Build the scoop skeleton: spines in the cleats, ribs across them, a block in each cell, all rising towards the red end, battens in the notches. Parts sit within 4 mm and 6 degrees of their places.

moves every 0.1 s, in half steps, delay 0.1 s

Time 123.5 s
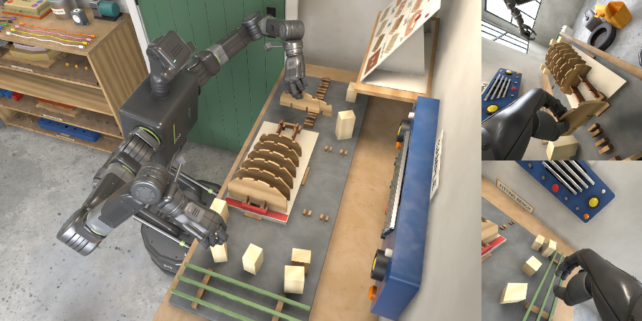C550 R467707366503600499592497462015t515532624i524562625m507562625r490540566l479539560e382708374 L537724511537591482538503592002t515462625i525447626m507446625r490458556l478458551e502708608

L435506403496500501500e531474449
L438508409e530476447
L454516432e522484459
L471526460
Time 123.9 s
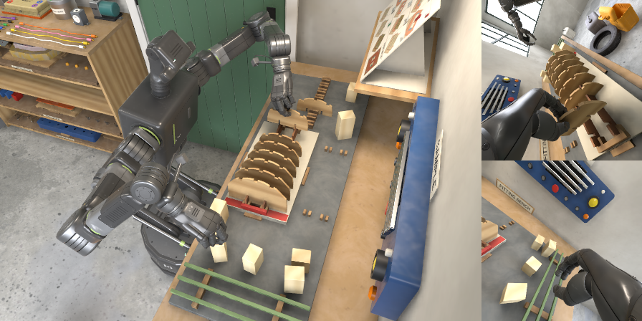C550 R466707366503600499592496462015t515532624i524562625m507562625r490540566l479539560e381708374 L524726492537591480538504592002t515462625i525447626m507446625r490458556l478458551e508703598

L490520485
hold
hold
hold
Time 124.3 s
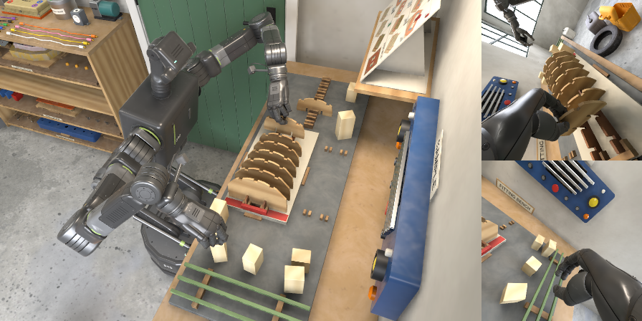C550 R467707366503600499592496462015t515532624i524562625m507562625r490540566l479539560e382708374 L522729488536591480538505592002t515462625i525447626m507446625r490458556l478458551e510702595

L499498503
L499498503498500501500
hold
L499498503501496497500t503487496r500499499l500500499
L499500503505494496500
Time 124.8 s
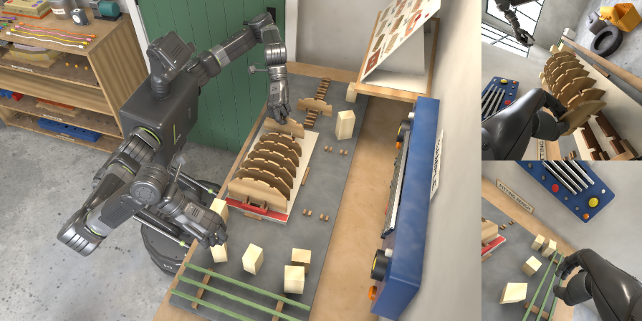C550 R466707365503600499592496462015t515532624i524562625m507562625r490540566l479539560e382708374 L522729488536591479538506592002t515462625i525447626m507446625r490458556l478458551e510703595

L498504501505494496500
L498510501
L499518503
L499522503
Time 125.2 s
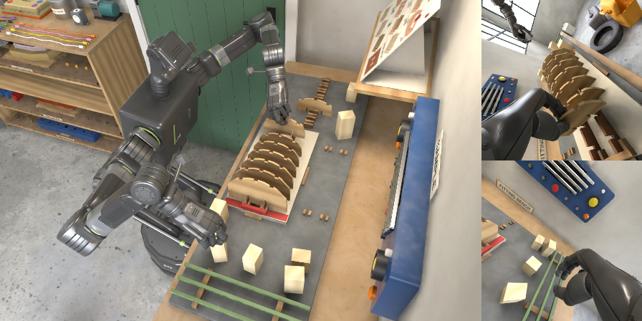C550 R466707365503600499592496462015t515532624i524562625m507562625r490540566l479539560e382708374 L522730488539591483535502593002t516462625i525446626m507446625r490457555l478458551e510702594

L499524503
L499522503
L499524503
L499524503
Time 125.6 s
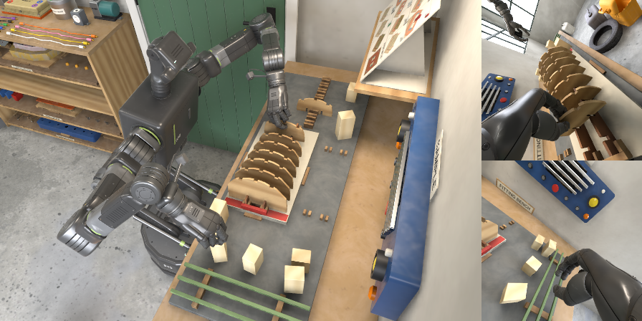C550 R466707366503600499592496462015t515532624i524562625m507562625r490540566l479539560e382708374 L522735488539591483535502593002t516462625i525446626m507446625r490457555l478458551e510704595

L499522503
L499518503
L499514503
L499510503
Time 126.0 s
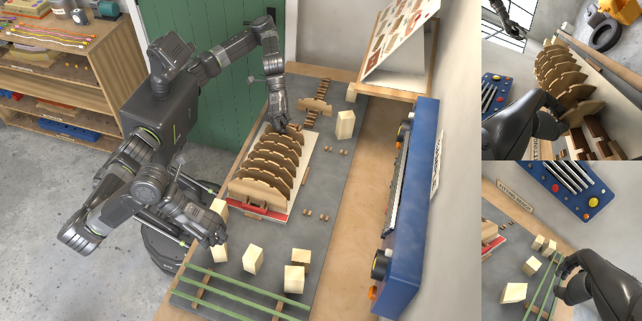C550 R466707366503600499592496462015t515532624i524562625m507562625r490540566l479539560e382708374 L522740488539591483535502593002t516462625i525447626m507446625r490457555l478458551e511706595

hold
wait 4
L500500504
hold
hold
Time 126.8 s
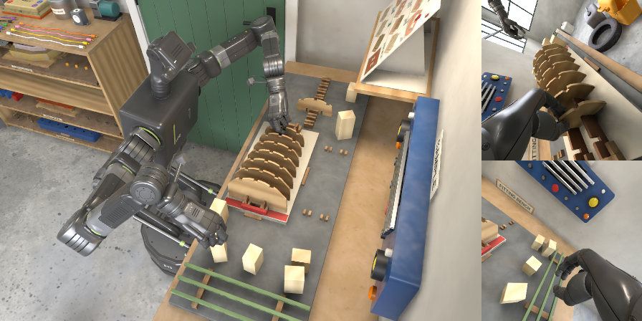C550 R466707366503600499592496462015t515532624i524562625m507562625r490540566l479539560e382708374 L522741488539591483535502593002t516462625i525447626m507446625r490457555l478458551e511707595

hold
Lt502493498i499503499m499503499
L499498503t501500500i500500501m500501500
L499496503t500501500i500499500m500499500
L499496503t500502500i500498500m500498500
L499494503t500502500i500498499m500498500
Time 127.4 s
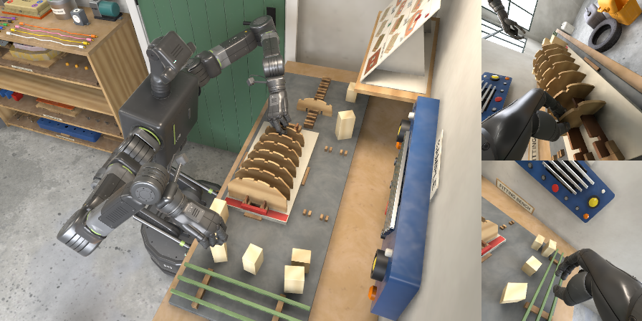C550 R466707365503600499592496462015t515532624i524562625m507562625r490540566l479539560e382708374 L522741489539591483535502593004t516464625i525446627m507444626r490457555l478458551e511707595

L499490503t500502500i501495500m500497500
L499472503t500506499i501489499m500494499r500502504l500501503e497484499
L500454506t500499500i500493498m500500499e495476498
L513442521t500503500i499493498m500496500r500501503
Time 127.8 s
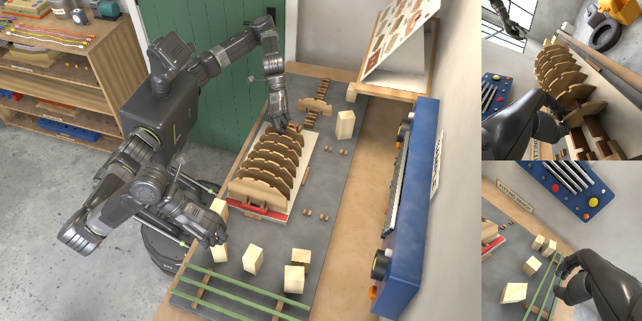C550 R467707366503600499592496462015t515532624i524562625m507562625r490540566l479539560e382708374 L522738489539591483535502593013t516469625i525441627m507440625r490458558l478459552e510706595

L529446540500502500500r500502503l501502503
L550472566r500502504l501502503
L561498583502502499500l501502503
L569512591m499499500r500500502l501500502
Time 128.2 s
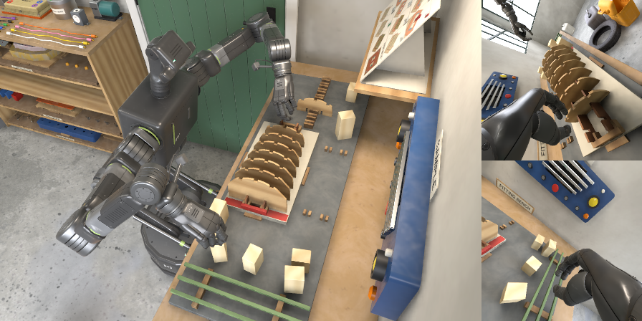C550 R466707365503600499592496462015t515532624i524562625m507562625r490540566l479539560e381708374 L529730497539591483536502593019t515470625i524436625m507437625r490461562l479461556e508705599

L570514593502502499500r500500502l501500502e472524543
L570514593r500500502e471518540
L567514592502502499500i500501500
L565514588r500499501l500500501
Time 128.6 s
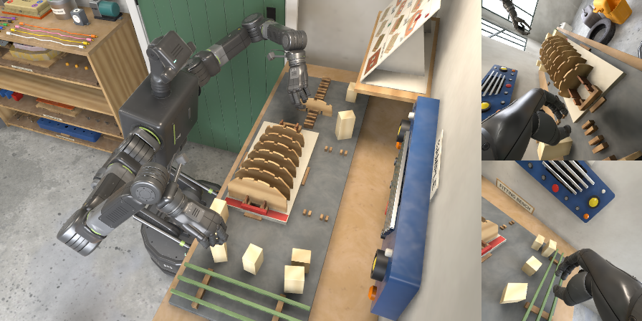C550 R467707366503600499592496462015t515532624i524562625m507562625r490540566l479539560e382708374 L543733515539591483537501593019t515470625i524436625m506436625r490461565l479462558e502710609

L561514581r500499501
L546518561502500499500l500499501
L528520538
L512514519
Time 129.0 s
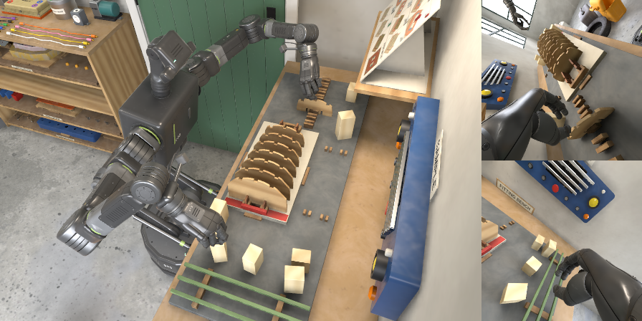C550 R467707366503600499592496462015t515532624i524562625m507562625r490540566l479539560e382708374 L554737529539591483538501592019t515470625i524437625m506436625r490460566l479461559e499714613

L503506507502500499500
hold
hold
hold
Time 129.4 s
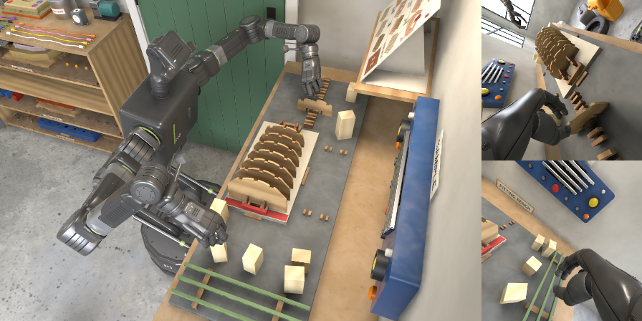C550 R467707366503600499592496462015t515532624i524562625m507562625r490540566l479539560e382708374 L555739530539591484538500592019t515470625i524437625m506436625r490460566l479461559e499715613

hold
L498496501
hold
L497496499
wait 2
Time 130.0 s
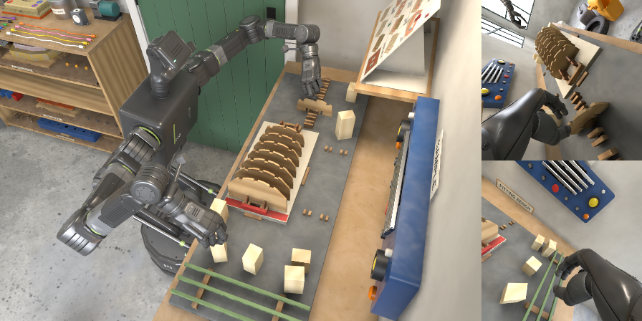C550 R467707366503600499592496462015t515532624i524562625m507562625r490540566l479539560e382708374 L555738530539591484538500592019t515470625i524437625m506436625r490460566l479461559e499715613

hold
L499518503
L501538502t500496500i500503500m500503500
L501548502t500495499i500502500m500501500
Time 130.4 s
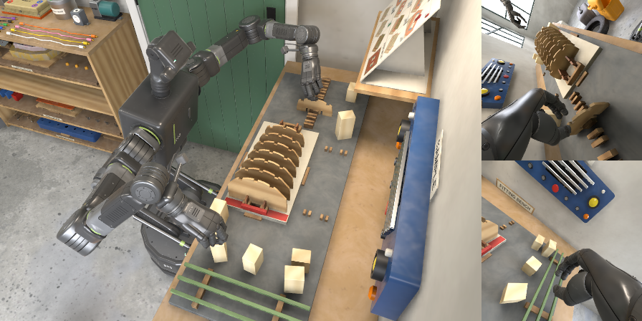C550 R466707366503600499592496462015t515532624i524562625m507562625r490540566l479539560e382708374 L555741530539591484538500592018t515470625i524437625m506436625r490460566l479461559e499715613

L501542502498500501500t500491498i499504499m500504499r500500498l500500498
L499524503t499499500i500501500m500502500r499500500l500500501
Lr500500501l500500501
Ll500500501
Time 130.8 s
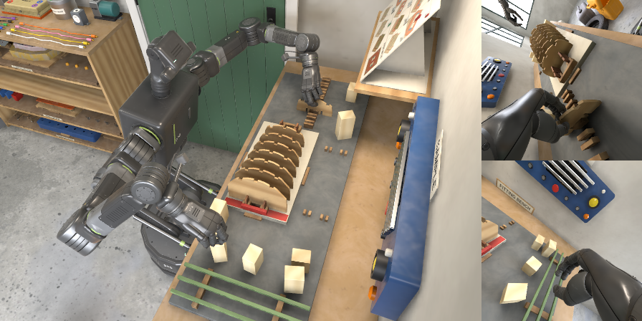C550 R467707366503600499592497462015t515532624i524562625m507562625r490540566l479539560e382708374 L556748530539591484538500592009t515464624i524440625m506440625r490460565l479461559e498718614

Lt500498500i500503500m500502500
L498500501t500495500i500505500m500505500
Lt500495500i500505500
Lt500495500i500506500m500505500
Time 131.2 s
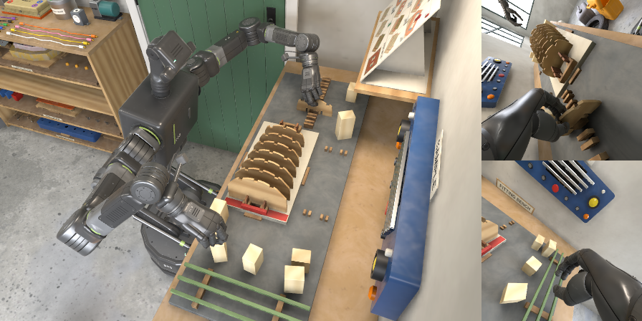C550 R467707366503600499592496462015t515532624i524562625m507562625r490540566l479539560e382708374 L556748530539591484538500592005t515463625i524443626m506443625r490460566l479461560e498718614

Lt500498499i500501499m500501499
Lt501493498i499503499m500502499r500500499l500500499
Lt501489496i498504498m500503498r500500497l501500497
Lt501488496i498506498m500505498
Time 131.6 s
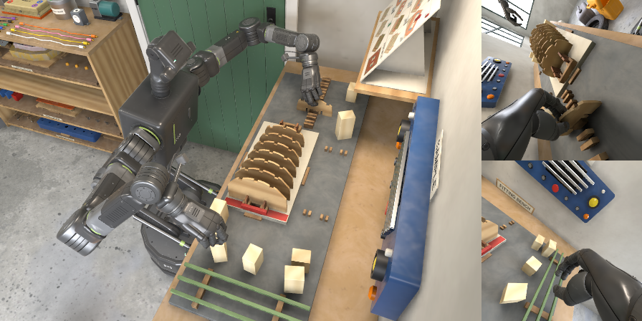C550 R467707366503600499592496462015t515532624i524562625m507562625r490540566l479539560e382708374 L556748530539591484538500592003t515462625i524444626m506444625r490460566l478461559e498718614

Lr500500497l501499497
Lt502489496i499507497m500506497r500500497l501500497
L498494501l500500498
L499478503r500500497l500500498
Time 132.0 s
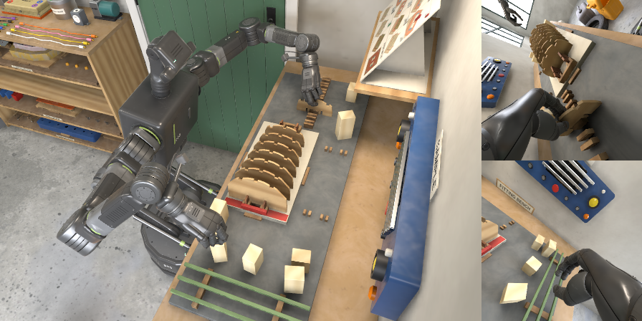C550 R467707366503600499592496462015t515532624i524562625m507562625r490540566l479539560e382708374 L556748530539591484538500592002t515461624i524445625m507445625r491460561l479460555e498718614

L498460501e501482497
L498446501t501488496i499506498r499500497l500499498
L495440498
L479442480
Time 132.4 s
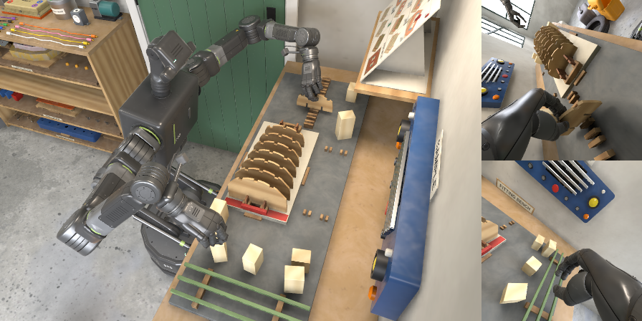C550 R467707366503600499592496462015t515532624i524562625m507562625r490540566l479539560e382708374 L556740530539591484538500592002t515461624i524445625m507445625r490460558l479460553e498715614

L460444460498500501500i498506498r500499498l500499498
L441458438
L429472425496500501500
L422484419496500501500r500498499e514480481
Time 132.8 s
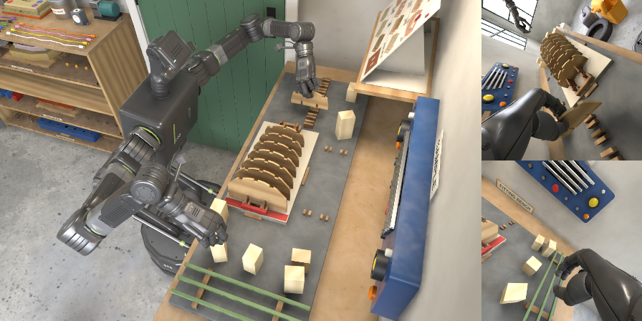C550 R467707366503600499592496462015t515532624i524562625m507562625r490540566l479539560e382708374 L547731521538591483538501592002t515461624i524445625m507445625r490459556l478459551e500712611

L420486420496500501500
L423486421496500501500
L430488427
L449502449496500501500
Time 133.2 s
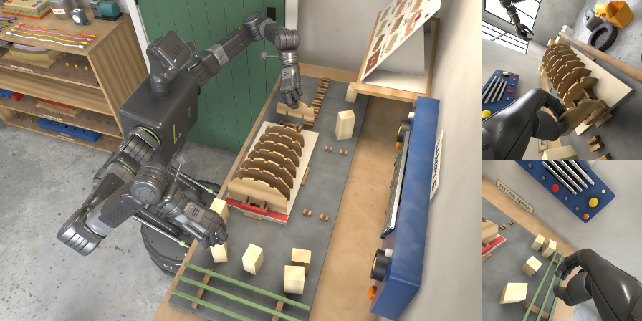C550 R466707366503600499592496462015t515532624i524562625m507562625r490540566l479539560e382708374 L532729505538591481538503592002t515461624i524445625m507445625r490457556l478459551e503708607

L469518471
L486518491
hold
L499500503
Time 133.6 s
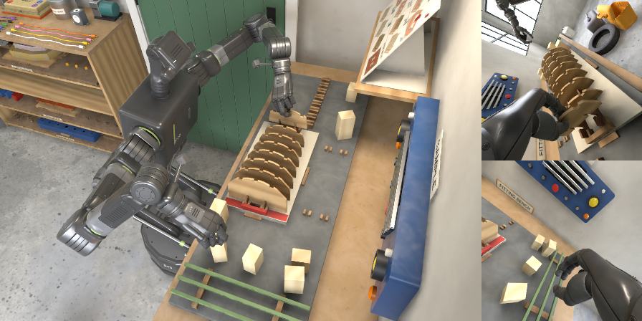C550 R467707366503600499592497462015t515532624i524562625m507562625r490540566l479539560e382708374 L526731500537591480538505592002t515461624i524445625m507445625r490457556l478459551e506707604

hold
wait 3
L500498504
hold
hold
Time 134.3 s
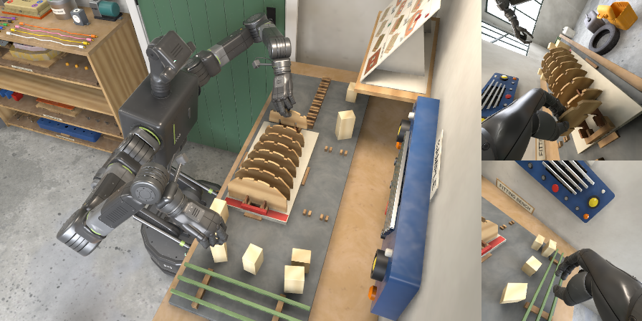C550 R466707366503600499592496462015t515532624i524562625m507562625r490540566l479539560e382708374 L527731500537591480538505592002t515461624i524445625m507445625r490457556l478459551e505708604

hold
L499504503502500499500
L499510503506502498500e502492499
L499518503
L498520501
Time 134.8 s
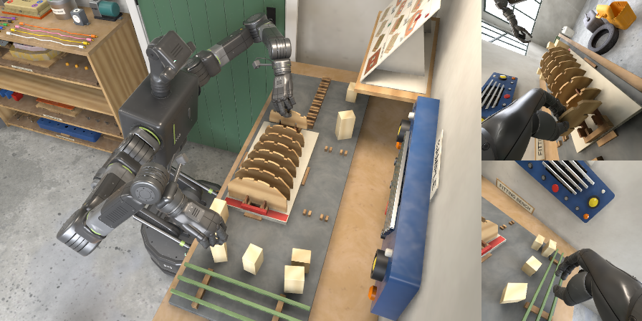C550 R466707366503600499592496462015t515532624i524562625m507562625r490540566l479539560e382708374 L527733500537591481538503592002t515461624i524445625m507445625r490457556l478459551e505707604

L499524503
L499524503
L499524503
L498524501
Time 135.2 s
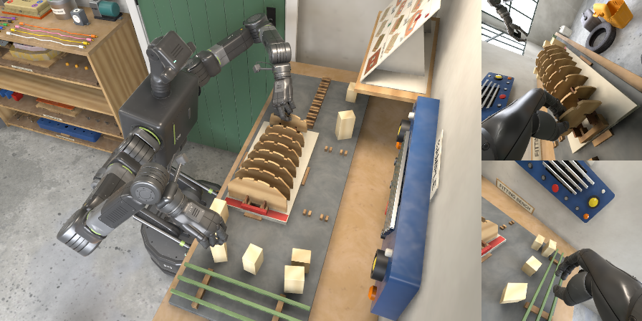C550 R466707366503600499592496462015t515532624i524562625m507562625r490540566l479539560e382708374 L527737500538591482539502592002t515461624i524445625m507445625r490457556l478459551e505708604

L499522503
L499520503
L499514503
L499508503
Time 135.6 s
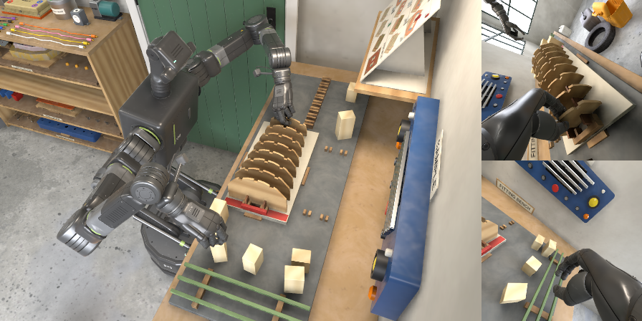C550 R466707366503600499592496462015t515532624i524562625m507562625r490540566l479539560e382708374 L527742500538591482539502592002t515461624i524445626m507445625r490457556l478459551e505710605

L499504503
hold
hold
hold
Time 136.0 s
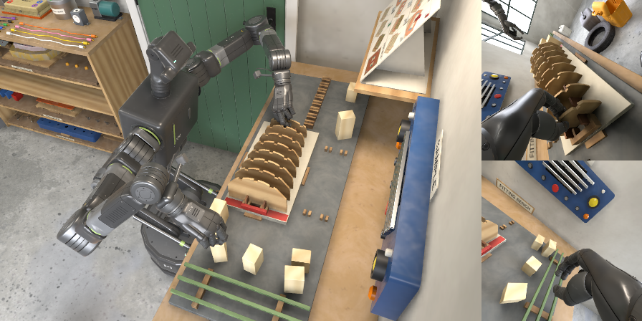C550 R466707366503600499592496462015t515532624i524562625m507562625r490540566l479539560e382708374 L527743500538591482539502592002t515461624i524445626m507445625r490457556l478459551e505711605

L499498503t501494498i500503499m499503499
L499496503t501500500i500501500m500501500
Lt500501500i500499500m500499500
L499494503t500501500i499498500m500498500
Lt500502500i500498500m500498500
L498490501t500503500i500497500m500497500
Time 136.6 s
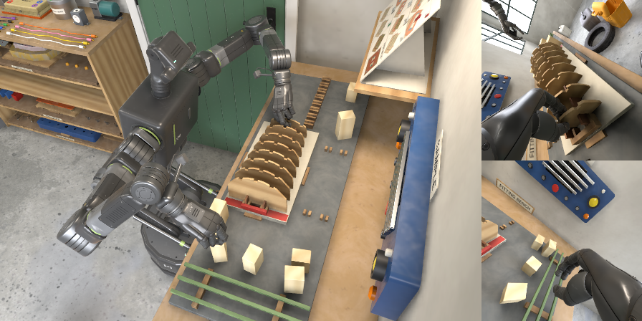C550 R467707366503600499592496462015t515532624i524562625m507562625r490540566l479539560e382708374 L527743500538591482539502592006t515463624i524443626m507443625r490457556l478459551e505711605

L498472501t500505500i500495500m500496500r500500503l500500502
L501450502500498500500t500502500i500498500m500499500r500501503l500501503
L507432508498490501500t500506500i500494500m500494500r500502507l501502506e497472499
L516434513494478502500t500510500i500490500m500489500r500501504l500501503e491474504
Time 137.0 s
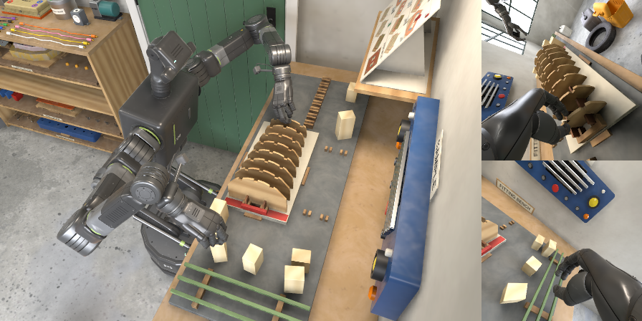C550 R467707366503600499592496462015t515532624i524562625m507562625r490540566l479539560e382708374 L527737500538591482538502593013t515467624i524439626m507440625r490458559l478459553e506709604

L523456519493468503500t500515500i500485500m500484500r500500504e486486514
L529484523493462503500t500517500i500483500m500483500r500500502l500500502e485496517
L531500524493460503500t500518500i500483500m500483500r500500502
L531502524493460503500i500488500r500500502
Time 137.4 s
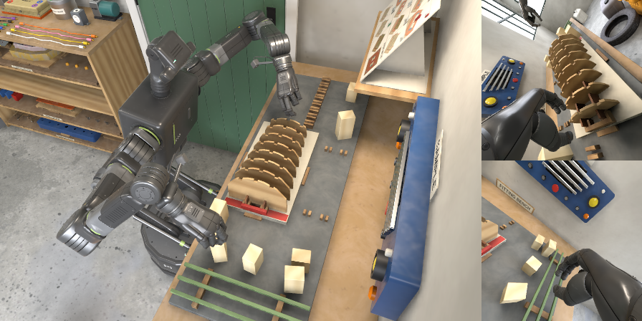C550 R466707366503600499592497462015t515532624i524562625m507562625r490540566l479539560e382708374 L532730504539591487517507598049t515485625i524421626m507421625r490459564l478460557e503706606

L529502525491460504500l501500502
L529502525491460504500r500501501
L531502524493460503500r500501501
L530502522493460503500
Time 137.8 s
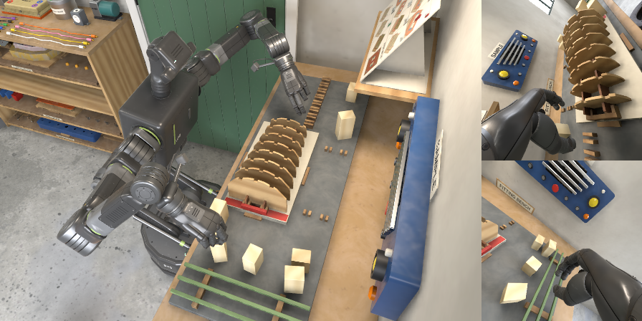C550 R466707366503600499592496462015t515532624i524562625m507562625r490540566l479539560e382708374 L539731508539592492489513599067t515494625i524412626m507412625r490460565l479460559e501707609

L530504522493460503500
L531502524493458503500
L531502524493458503500e498494501
L531502524491458504500e498494501
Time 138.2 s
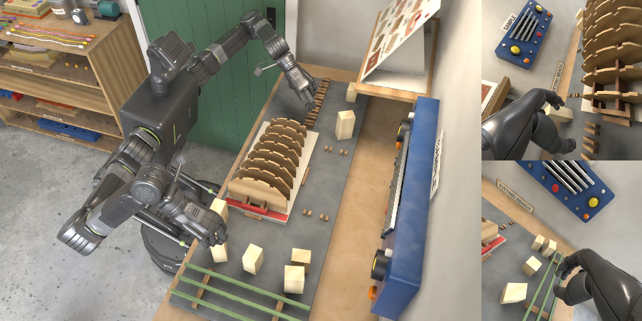C550 R467707366503600499592496462015t515532624i524562625m507562625r490540566l479539560e382708374 L545732513538592499462517591068t515494625i524412626m507412625r490460566l479460559e500707610

L529502525491460504500
L531504524493460503500
L531500524493460503500
L530502522493460503500
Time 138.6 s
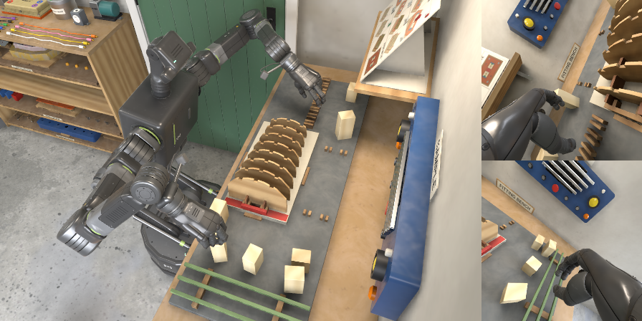C550 R467707366503600499592496462015t515532624i524562625m507562625r490540566l479539560e382708374 L551733517535593504439520576068t515494625i524412626m507412625r490460566l479460559e500707610

L530502522493460503500
L530502522493460503500
L531502524493460503500
L531502524493460503500e508490488
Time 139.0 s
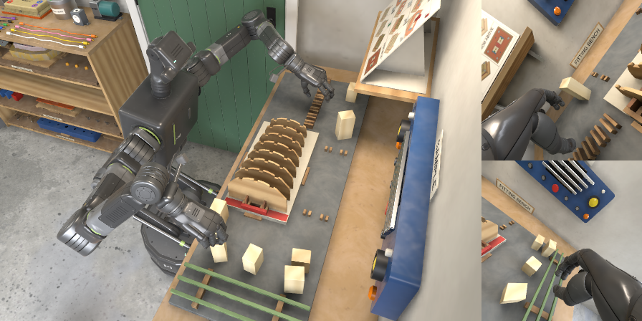C550 R467707366503600499592496462015t515532624i524562625m507562625r490540566l479539560e382708374 L558733521531595508420522555068t515494625i524412626m507412625r490460566l479460559e502706607

L531502524493460503500
L531500524493460503500
L531502524493460503500
L531502524493460503500
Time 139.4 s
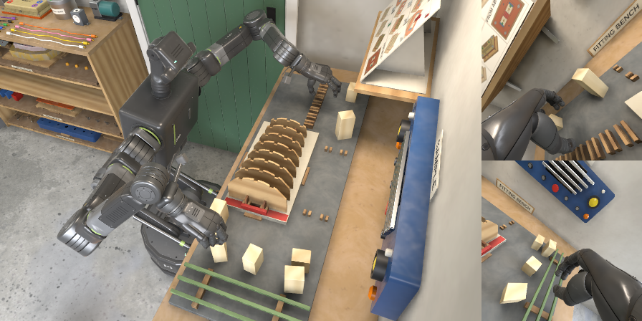C550 R466707366503600499592496462015t515532624i524562625m507562625r490540566l479539560e382708374 L564734526526596511407522531068t515494625i524412626m507412625r490460566l479460559e504705604

L532504526491460504500
L531502524491460504500
L532502526493458505500
L533502523493460505500e516488470
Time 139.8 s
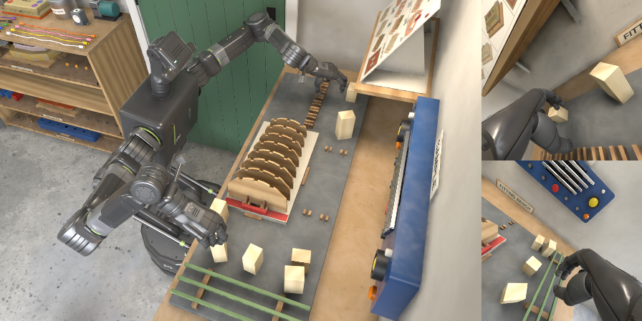C550 R467707366503600499592496462015t515532624i524562625m507562625r490540566l479539560e382708374 L570735531521597511402520503068t515494625i524412626m507412625r490460566l479460559e507704600

L531502524493460503500
L531502524493460503500
L531504524493460503500
L532502526493460503500
